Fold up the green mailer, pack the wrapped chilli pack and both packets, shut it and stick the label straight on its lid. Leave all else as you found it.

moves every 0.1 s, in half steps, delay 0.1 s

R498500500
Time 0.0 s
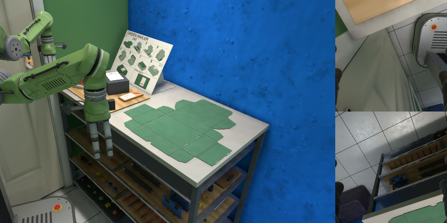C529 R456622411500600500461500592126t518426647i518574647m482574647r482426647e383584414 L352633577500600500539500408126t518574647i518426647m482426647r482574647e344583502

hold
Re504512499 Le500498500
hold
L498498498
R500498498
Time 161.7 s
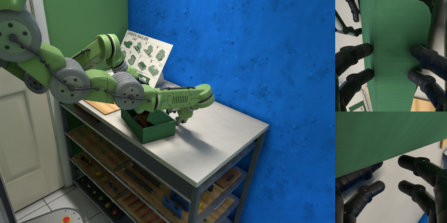C529 R516650503462571560463429560017t519483646i518516646m482517647r482483647e473587430 L478620484540588526426547453044t518530647i518470647m482470647r482531646e386603478

R485498482500506500500 L502528502503506495500
L507528504
Rt500500501 L512526509500500498500r500498500
L516526512t501500500
R498500500500500500500 L510528508r500498501
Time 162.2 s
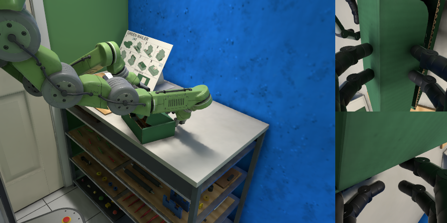C529 R514649500464571561464429561018t519483647i518516646m482517647r482483647e469591427 L480627485543587526426550456044t518530647i518470647m482470647r482531646e384606479

Rt499500500 L502528502
L494530499m500501499
L493532496t500499500
R498500500 L495526497497500505500r500498500
L496518499490500516500
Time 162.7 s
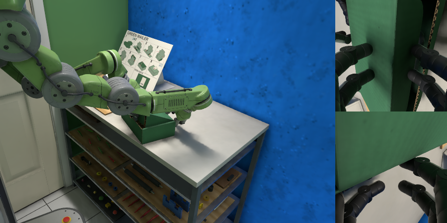C529 R514650500464571561464429561018t518483647i518516646m482517647r482483647e469591427 L480634485543587526426550456045t519531647i518470646m482471646r482531647e383608479

L500510500485500523500m500501501r500497499
L500508500482500527500t500497500m500501501
Rt501501500 L498508500481500529500m500501501
L496508499483500529500r500496499
L496510499483500529500t500496499m500502501
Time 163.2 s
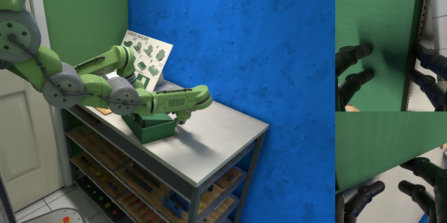C529 R514650500464571561464429561017t518483647i518516646m482517647r482483647e469591428 L479636484523596514417527451046t519531647i518469647m482469646r482531647e391603480

L496510499481500529500r500497499
L496508499482500527500
Rt500499499 L496508499484500527500
L496510499487500524500t499500500m500504500r500501500
Rt500499500 L496510499490500516500t500501500
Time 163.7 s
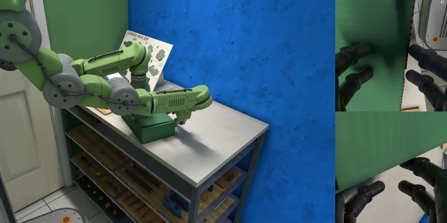C529 R514650500464571561464429561017t519483646i518516646m482517647r482483647e469591427 L478639484498600499414498449042t519528646i518470647m482469647r482528646e402593483

L496510501494500507500t500502500r500502500
hold
Lm500502499
L496502499
hold
Rt499501500 Lm500498500
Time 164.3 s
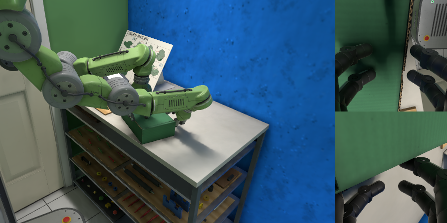C529 R514650500464571561464429561018t519483647i518516646m482517647r482483647e469591427 L478640484493600496414492449044t518530646i518470646m482472646r482530646e406591484

L496500499500500502500
R498496500
hold
hold
hold
R507458506t501505500i500496500m500495500r500506500 L498472500t500504500i500496500m500495500r500504500
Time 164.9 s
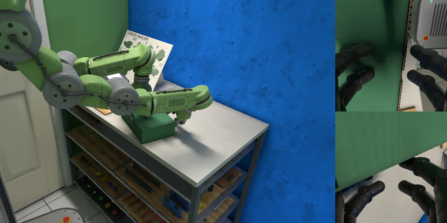C529 R514650500464571561464429561017t518484647i518516646m482517647r482483647e469591427 L478640484492600496414491449044t518530646i518470646m482471646r482530646e406591484

R518424510498502500500 L495448505i500495500
R518430502487514505500i500496500m500495500 L483454533503504495500i500496500
R506460491471526512500t500503499i500496499m500496499r500505498e505484505 L465482566506512491500i500499500e461502518
R498474483460540514500t500507497i500490496m500490496r500510495e500498508 L448494587512522484500e436522519
R492476480454550512500t499500500i500499500m500499500r500499500 L438494597517528479500e421544513
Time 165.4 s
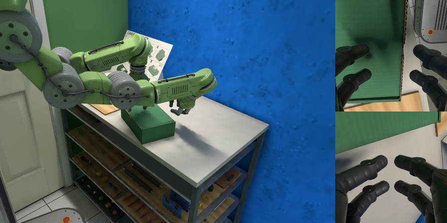C529 R518637500468577555477438575006t519489646i518511646m482511646r482491646e470586429 L473633493497600499411497454052t518534646i518466646m482466646r482533646e402588486

R483478476452554512500t500498501m500502501 L435494598521534478500
R481478473453558510500 L441494602525536481500
R479480473455560509500i500502501r500498501 L446494605524538485500
R481480473457562507500 L451494610521540488500
R482478471458564505500 L457494613521540490500
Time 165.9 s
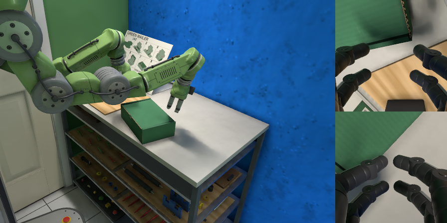C529 R514632492483593532528474592006t519489646i518511646m482511646r482489647e462584430 L458631521518597515403520487052t518534646i518466646m482466646r482533646e382600489

R484476470460564504500 L460494616518540494500e487530522
R485478468463564500500 L462492617515542497500e503520533
R485480468466562497500 L462492617510542500500e513508544
R486480470471556494500 L466492617505544503500
R489486475477546493500 L466494617503544505500
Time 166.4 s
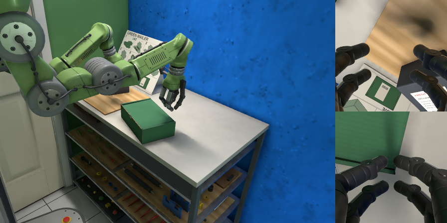C529 R511626484495600506576500565006t519489646i518511646m482511646r482489647e456577432 L448630552528595516406523527052t518534646i518466646m482466646r482533646e378606496

R493492486487526495500e493472505 L468494616499544506500e515492542
L469496614494546507500e532466597
L471496612488550510500
R498502500500500502500 L470498608485550511500
L466498601482552508500
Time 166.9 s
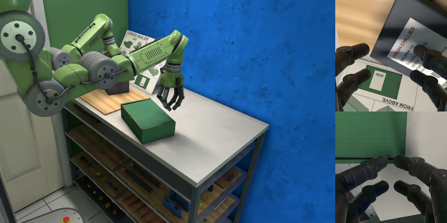C529 R510625481498600498586503551006t519489646i518511646m482511646r482489647e453573432 L440629582525597497426521563052t518534646i518466646m482466646r482533646e386598520

L458498589480552508500
L451490557483546504500
L451486526485538501500
L468488505494522501500
R499498494
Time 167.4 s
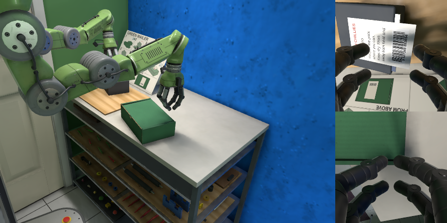C529 R510625482497600498586503551006t519489646i518511646m482511646r482489647e453573432 L429629599515595472456532584052t518534646i518466646m482466646r482533646e389579544

L499496494
L501496496500500500500
hold
hold
hold
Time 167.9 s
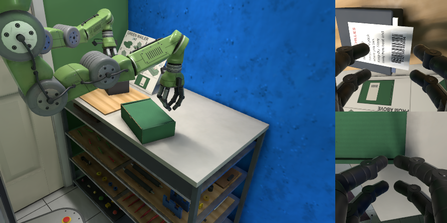C529 R510625481497600498586504551006t519489646i518511646m482511646r482489647e454573432 L428628598514595472457531585052t518534646i518466646m482466646r482533646e389578545

hold
R499498494 L499496494
L500496492
L499496494
R499500496
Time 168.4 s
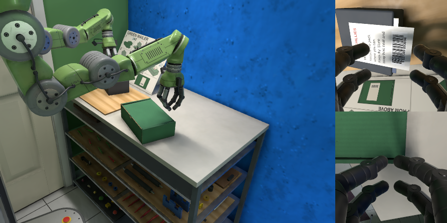C529 R510625481497600498586503551006t519489646i518511646m482511646r482489647e453573432 L428628598514595472457531585052t518534646i518466646m482466646r482533646e388578545

hold
hold
L498518498e500504502
L498538498e500514500
L497548497
L498544498
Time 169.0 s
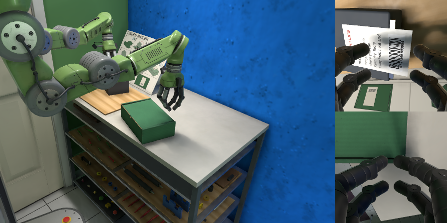C529 R510625481497600498586503551006t519489646i518511646m482511646r482489647e453573432 L428634598514595472457531584052t518534646i518466646m482466646r482533646e388579545

L503530488
L509514477
L510500472
L510490474
L506482481
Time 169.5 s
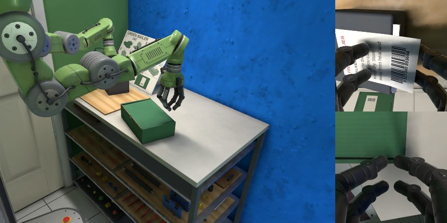C529 R510625481497600498586503551006t519489646i518511646m482511646r482489647e453573432 L430639594514595472457531585052t518534646i518466646m482466646r482533646e388585542

L505478487
L504476491
L502476490
L500482492
hold
